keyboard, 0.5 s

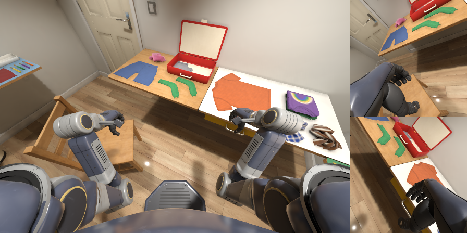R 288 486 298, 1 100 0, -1 0 100, 51, tips 15 14 125, 21 80 126, 4 80 125, -13 81 121, -27 83 109. L -268 490 287, 0 100 0, 2 0 -100, 52, tips 15 -13 124, 21 -80 125, 4 -81 125, -12 -81 122, -27 -83 109. Base. Head 0 54. Camera 1430, 0 81 58, 100 0 0

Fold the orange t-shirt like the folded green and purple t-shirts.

R> w1 L> w1 B 97 -92 -10.0
